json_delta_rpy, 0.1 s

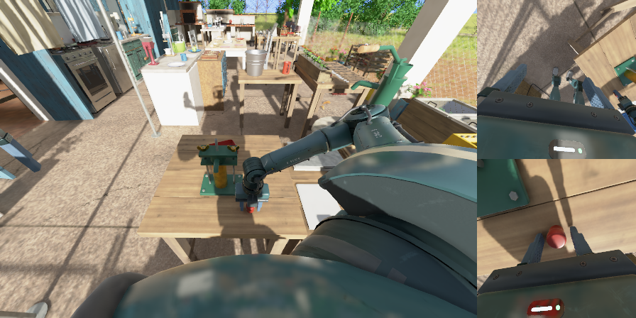R 328 -266 20, 0 1 -100, -59 -81 0, 52. L 541 232 329, 0 0 -100, 0 -100 0, 110. Base. Head -35 43. Camera 97 -48 571, 59 -42 -69, -58 -82 0

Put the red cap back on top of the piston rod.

{"right": {"position": {"x": -0.1, "y": 0.1, "z": -0.4}, "grip": 0.11}}
